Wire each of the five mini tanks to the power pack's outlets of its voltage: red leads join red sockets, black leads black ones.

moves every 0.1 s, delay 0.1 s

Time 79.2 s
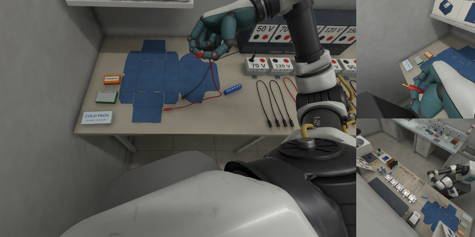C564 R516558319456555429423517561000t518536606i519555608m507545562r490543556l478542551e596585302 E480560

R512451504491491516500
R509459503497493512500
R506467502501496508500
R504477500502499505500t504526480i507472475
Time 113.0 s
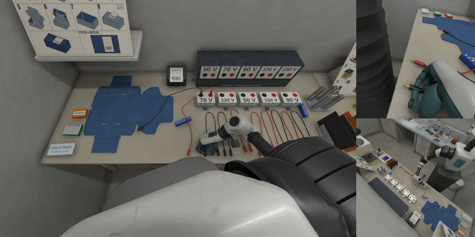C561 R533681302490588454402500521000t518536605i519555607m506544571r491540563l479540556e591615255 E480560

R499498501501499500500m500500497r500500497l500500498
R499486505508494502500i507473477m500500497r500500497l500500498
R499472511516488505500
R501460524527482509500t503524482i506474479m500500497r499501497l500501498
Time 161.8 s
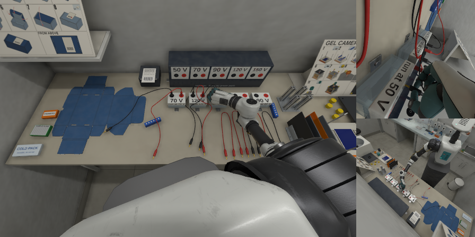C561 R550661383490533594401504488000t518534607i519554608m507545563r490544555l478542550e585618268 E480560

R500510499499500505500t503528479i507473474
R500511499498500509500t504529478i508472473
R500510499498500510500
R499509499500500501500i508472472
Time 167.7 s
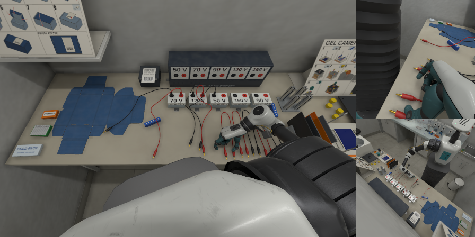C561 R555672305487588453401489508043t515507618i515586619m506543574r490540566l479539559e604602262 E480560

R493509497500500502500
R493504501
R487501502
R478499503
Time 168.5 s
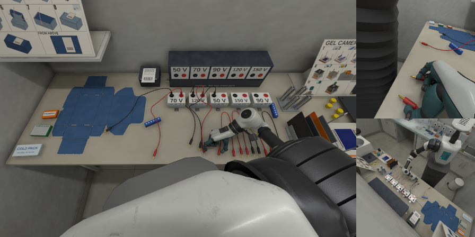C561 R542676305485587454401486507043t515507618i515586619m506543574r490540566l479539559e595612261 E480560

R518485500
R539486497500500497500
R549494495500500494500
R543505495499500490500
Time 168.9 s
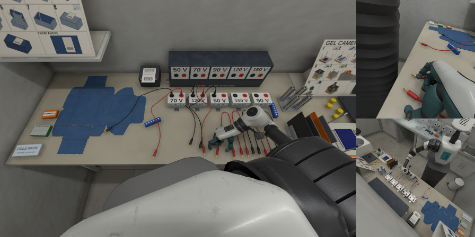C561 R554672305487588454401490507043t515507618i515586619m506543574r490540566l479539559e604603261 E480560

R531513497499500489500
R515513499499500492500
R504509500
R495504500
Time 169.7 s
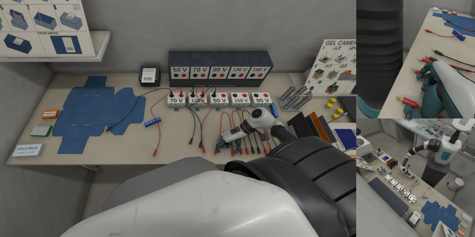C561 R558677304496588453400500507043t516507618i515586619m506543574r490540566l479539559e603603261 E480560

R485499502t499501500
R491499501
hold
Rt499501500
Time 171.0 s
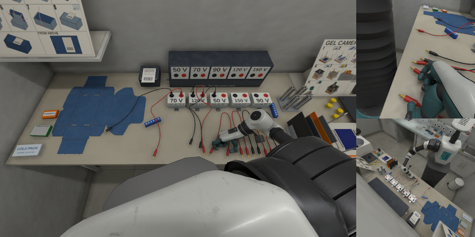C561 R556678305490588454402500521032t515514609i516579609m506543574r490540566l479539559e604603259 E480560

R503504498t501505498
R502503498t501505499i501495500
R502503499t500505500i500495500
R502502499t500504500i500495500
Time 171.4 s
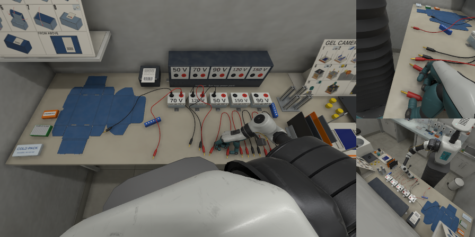C561 R557679304487588454404500527024t517520607i517573608m506543574r490540566l479539559e605601257 E480560

R502501500i500495500
R503500500i501495500
R503500500t501502500i501495500
R503500499t501503500i501495500
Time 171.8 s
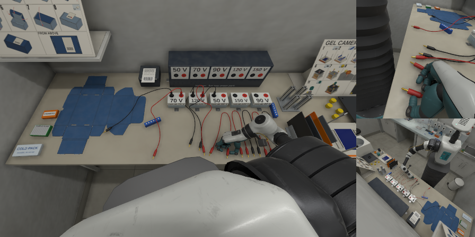C561 R559680304487588454404500527017t517523606i517567608m506543574r490540566l479539559e605601257 E480560

R503500499t500504500i500495500
R502500499t500504500i500495500
R502500500t500503500i500495500
R502500500t500503500i501495500
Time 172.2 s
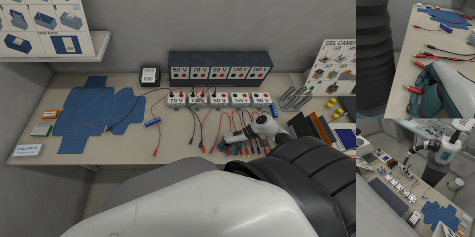C561 R560680303487588454404500527009t518528606i518561608m506543574r490540566l479539559e606601257 E480560

R502500500t500504500i501495500
Rt500504500i501495500
R500500500t499504500i500495500
R500500500t500504498i501495497
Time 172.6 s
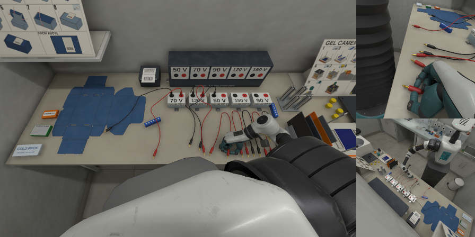C561 R561680303487588454404500527002t518532606i519556608m506543574r490540566l479539559e606600257 E480560

R500500500500500499500t501516491i503485489m500500498r500500498l500501498
Rt504526482i506477479m500500497r500500497l501500497
Rt504528479i506474476m500500497r500500497l501500497
Rt504529479i507473476m500500497r500500497l501501497
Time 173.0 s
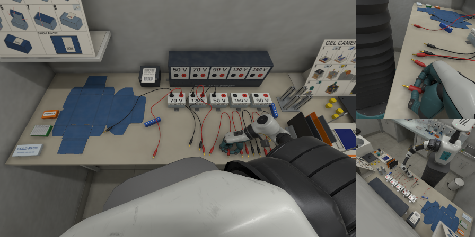C561 R561681303487588455404500527000t518535605i519555607m506543572r490540564l479539557e606600257 E480560

Rm500500497r500500497l501500498
Ri507472476m500500497r500500497l500500498
R497492504504495500500m500500497r500500497l500500498
R496477510511487501500
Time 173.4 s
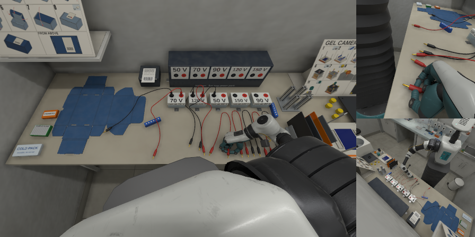C561 R561680304488589456403500526000t518536605i519555608m506543567r490540560l479540554e606600258 E480560

R492464523522479504500t504526480i507473476m500500497r500501497l500501498
R489458537532475508500t503523484i506475480m500500497l500501498
R486459551540475511500t503519487i505478484m500500497r500501498l500501498
R487462560544478512500t503521485i505477482m500501498r499501499
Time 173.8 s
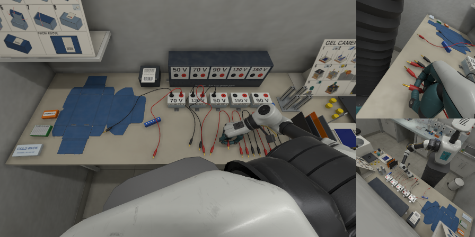C561 R558667317489599488401488494000t518536606i519555608m506543564r490541557l479541551e613589264 E480560

R490465565546483511500t504524483i506475479l500501499
R494468568546488509500t504527480i507473476m500501499r500502499
R499470568546492506500t504528478i507472474
R504471570546497504500
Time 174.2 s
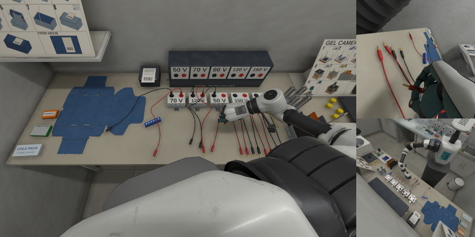C561 R555654344475588541406488468000t518536606i519555608m506545562r490543556l478542550e614584269 E480560

R509474570545503503500
R515478570543509503500
R517487565538515503500
R517497555529518504500
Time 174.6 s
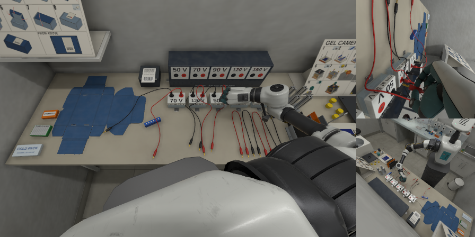C561 R559645368476557579404500471000t518536606i519555608m506545562r490543556l478542550e612589269 E480560

R512504538518516505500
R506504519
R501502506503504501500
Rt504524482i507474478m500501500
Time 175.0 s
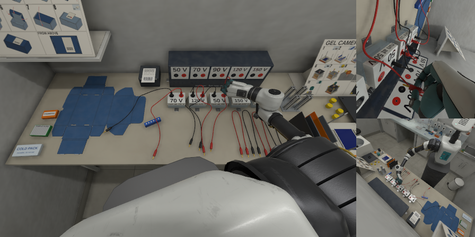C561 R564645382488538592401500487000t518536606i519555608m506545562r490543556l478542550e603603268 E480560

R498499499500501500500t504521486i506477482m500501498r499501498l500501499
Rt503517489i505480485
Rt502513492i504484489
R499499500t502513493m500500501r500501500
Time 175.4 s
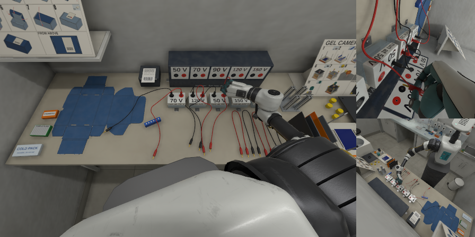C561 R564645382489538592401500488000t518536606i519555608m506546560r490544554l478543549e602603267 E480560

hold
Ri504485490r500500501l500499501
hold
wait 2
R499512502501500503500
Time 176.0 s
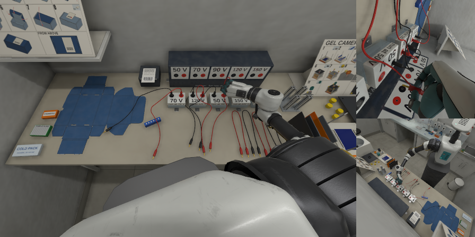C561 R564645382489538592401500488000t518535606i519555608m506546562r490544555l477542550e602603267 E480560

R498525505501500506500
R498532505501500506500
R497527504
R498518501
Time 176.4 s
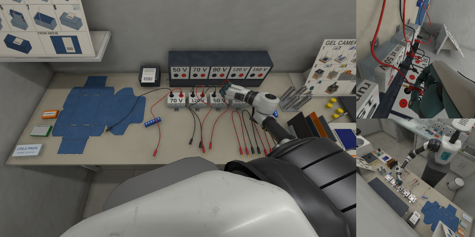C561 R564653383487536592401495488000t518535606i519555608m506546562r490544555l477542550e595610269 E480560

R498510500
R499506499
R499505499
hold
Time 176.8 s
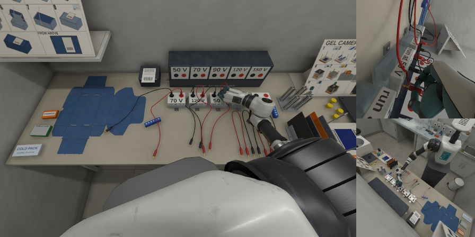C561 R564659383487536592401494488000t518535606i519555608m506546562r490544555l477542550e591613270 E480560

Rt502514492i503485490m500499501
Rt502517490i504482488
Rt503520488i505480485l501500501
Rt503523485i505478482
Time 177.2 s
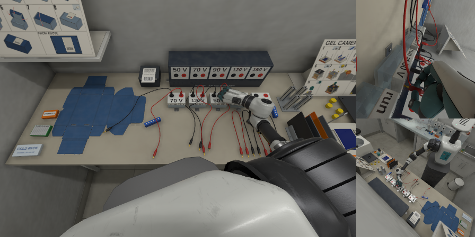C561 R564659383487536592401494488000t518535606i519554608m506545562r490544555l477542550e590614271 E480560

R500502500500500501500t505527480i507475477
R500506500500500503500t505529478i507473475
R500510500499500505500
R499512499499500505500i507472474
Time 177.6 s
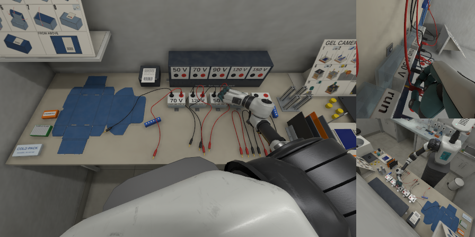C561 R564661383486536592401492488000t517536606i519555608m506545562r490544555l478542551e588615272 E480560

R499510499499500507500
R499511498498501511500
R499511499499501507500
R498511499500501494500
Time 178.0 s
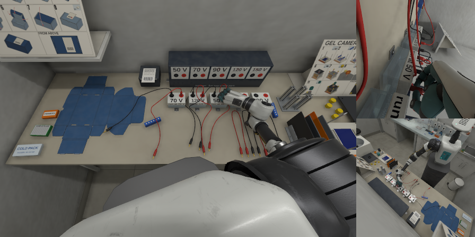C561 R564662384482535592403481488000t514537605i519556608m506545562r490544555l478542551e585616275 E480560

R497509500
R498508500499500501500
R499508500498500508500
R498507500499500503500
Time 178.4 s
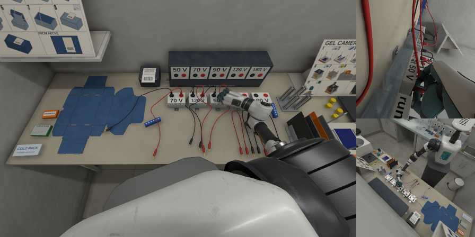C561 R564663384484535592402486488000t514537605i519556608m506545562r490544555l478542551e586616274 E480560

R497507499500501496500
hold
hold
hold
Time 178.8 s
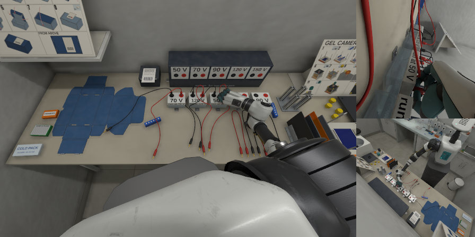C561 R564663384484535592402485488000t514537605i519556608m506545562r490544555l478542551e585616274 E480560

R497502500500500495500t504515491i503483489
R497498500500500491500t500501500i500499500
R497498500501500492500t500498500i500502500
R498497499t500496500i499504500
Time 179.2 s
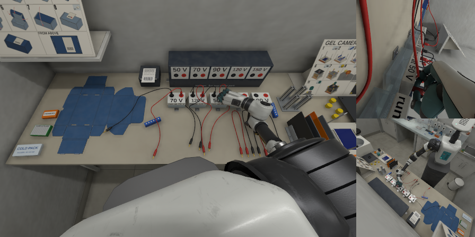C561 R564663383486536592401492488000t514536606i519556609m506545562r490544555l478542551e587616273 E480560

R499495493501500499500t501493500i499508499m500499503r500499502l500499501
R500490485t503493501m500499507r500497504l500500503
R502480480t503497501i499504500m500498507r500496505l500499504
R502473480t502501500m500500506r500500504l501497504
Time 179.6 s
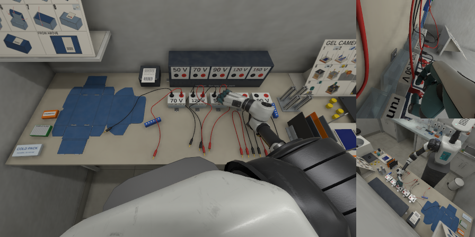C561 R564661380487536592401494488011t516528606i518564608m506543567r490541558l478541553e590614268 E480560

R501477486t501502500i500499500m500500505r500500503l501498505
Rr500500502
Rr500500502
Rr500500502l501500502
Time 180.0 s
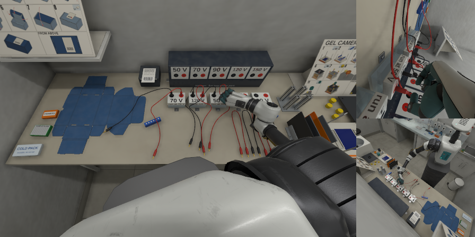C561 R565655376487536592401494488009t517530606i518564608m506543573r490541563l478539558e598608263 E480560

Rm500501501r500500502
R498504504499500498500t500499500i500501500r500500502l500500501
R498514511499500496500
R497518518499500495500r500499501
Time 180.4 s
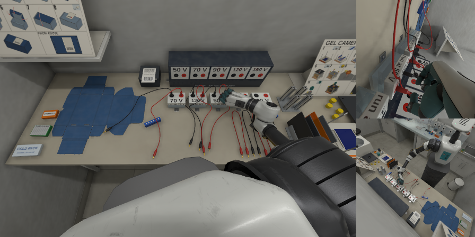C561 R565656376487536592401495488009t517530606i518564608m506544574r490541565l479539560e598609263 E480560

R496515521499500496500
R496508518499500497500
hold
hold
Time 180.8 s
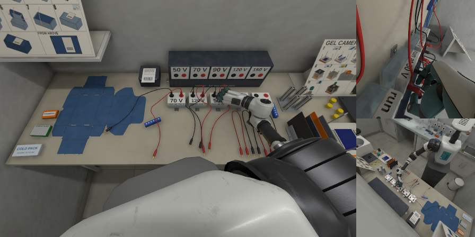C561 R564662383489538592401500488010t517529606i518565608m506544574r490540566l478539560e591613270 E480560

hold
hold
R499498500
Rt500505500i500495500
hold
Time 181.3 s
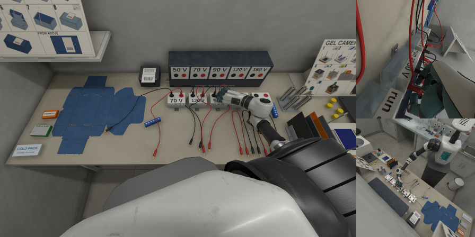C561 R564662383489538592401500488010t517529606i518565608m506544574r490540566l478539560e590614271 E480560

R499499500i501495500
Rt501501500i501494500
Rt501497500i501494500
Rt500496500i500494500
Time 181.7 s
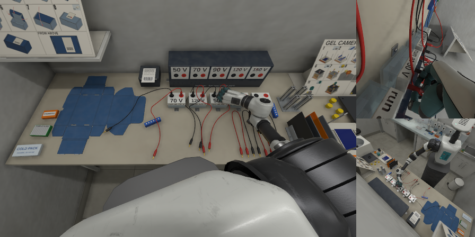C561 R564662383489538592401500488003t517533607i518559608m506544574r490540566l478539560e590614271 E480560

Rt500505497i501495496m500500499l501500499
Rt502519490i504485488m500500497r500501498l501500498
Rt504528482i506477479m500500497r500500497l501500497
Rt504528480i506476478m500500497r500500497
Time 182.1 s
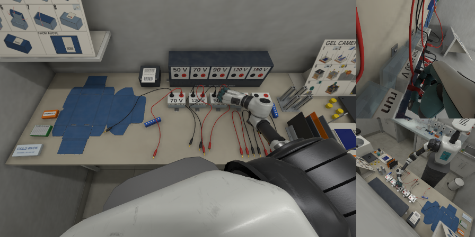C561 R564662384489538592401500488000t518535605i519555607m506544572r490540565l479539559e590614271 E480560

Rt505529480i507474478m500500497r500500497l501500497
Rm500500497r500500497
Rt504527480i507473477m500500497r500500497l500500498
Ri507473476m500500497r500500497l500500498
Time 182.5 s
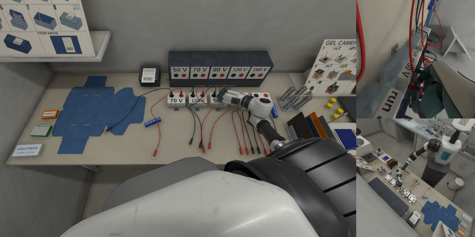C561 R564662383489538592401500488000t518536605i519555608m507544569r490540561l479539555e590614271 E480560

hold
Rm500500497r500501498l500501498
R499502499500500503500
R500506499499500508500
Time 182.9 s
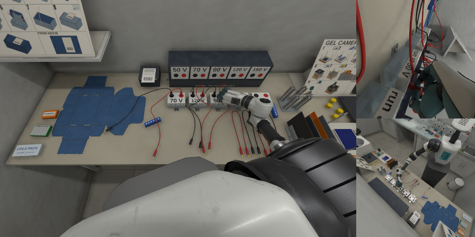C561 R564662383489538592401500488000t518537605i519556608m507544565r490540558l479540553e590614271 E480560

R500508498498500512500t505527479m500501498r499501499l500501499
R500510498498500512500
R499511498499500501500
R498512499501500490500t507527479r500501499l500501499
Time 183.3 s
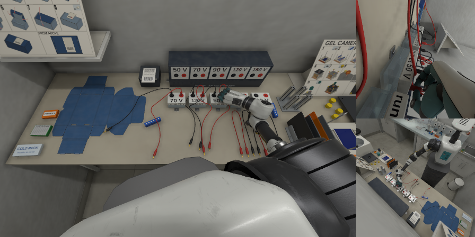C561 R564662384483537592402486488000t514537605i519556608m507545563r490541557l478541552e587615274 E480560

R498511499500500494500
R498511500498501505500
R498510500498501506500
R498509499499501499500
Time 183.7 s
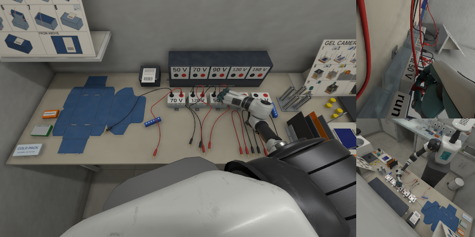C561 R564663385484537592402488488000t513538604i518556608m507545563r490542556l478542551e587615275 E480560

R498508499500500495500
hold
hold
R497503500500501494500t507521486i505477483r500501500
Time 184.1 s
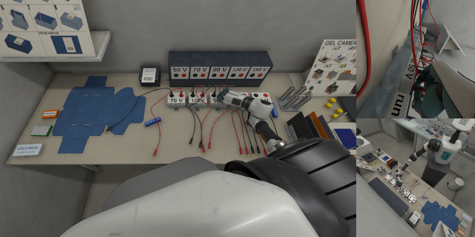C561 R564663384485537592401491487000t513538604i518556608m507545563r490542556l478542551e587615274 E480560

R497499500501501490500t503508496i502491495
R497498500t500499500i500501500r500499500
R498498499501500495500t499497500i499503500r500499500
R499496493t499495501i499505500
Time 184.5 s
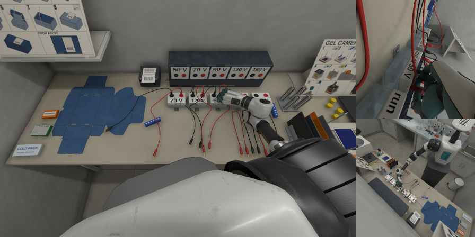C561 R564663383489538592401499488000t513536605i519558608m507545563r490542556l478542551e589614272 E480560

R500491485t502493501i499507500m500499505r500500503l500498504
R502481480t504495501m500499506r500499504l500499503
R502473479t504499501i500502500m500500506r500499507l501498505
R501478486m500500506l501500503
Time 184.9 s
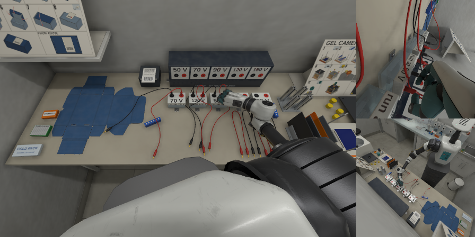C561 R565657377489538592401500488010t516529606i518565608m507544568r490541561l478540555e597609264 E480560

R499489494t501501500m500500505r500500504l500500503
Rm500499504l500500502
Rr500500502
Rl500500501
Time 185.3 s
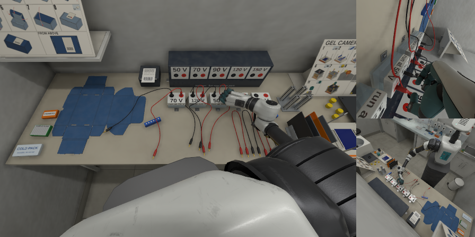C561 R565655376489538592401500488009t517530606i518564608m507543574r490541565l478540558e600607263 E480560

Rl500500501
hold
R499499499
hold
Rl501499501
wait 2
R495490488496492497500t499489501i498511500
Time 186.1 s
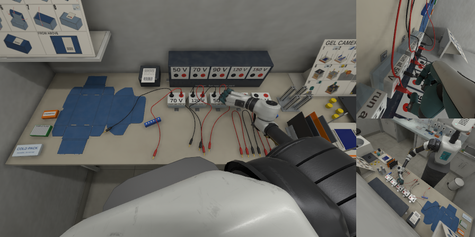C561 R565655375489538592401500488008t517530606i518564608m507543574r490540566l479539560e600607263 E480560

R492482475490484495500t497482508i497522510
R489483458479477494500t497480512i498517510
R488493447468477494500i499511507
R493504440459481493500t498494504i500503502
